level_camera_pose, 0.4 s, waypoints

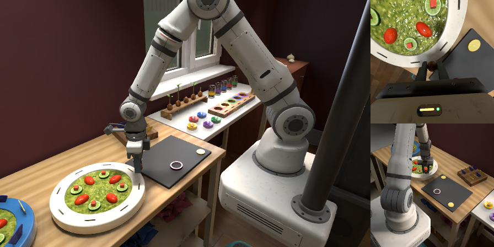R -151 518 673, 1 100 0, -6 0 100, 26. Base. Camera 1406, 1 45 89, 100 -3 0
R462630418501600500494500600026 B500500500

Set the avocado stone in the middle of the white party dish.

R441630406500600500494500600023
